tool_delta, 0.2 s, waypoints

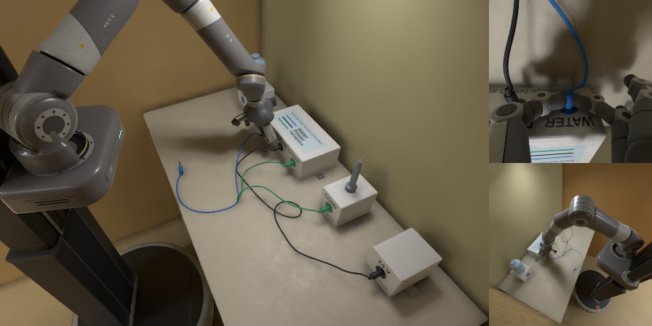R 50 768 875, 18 97 17, -42 -8 90, 6, tips 0 -18 157, 30 94 176, 0 12 160, -30 95 176. Base. Camera 816, -3 72 69, 100 3 0

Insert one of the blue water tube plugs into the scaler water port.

R500499499499499500494t500500500i500499501m500498499r500499500 B500500500
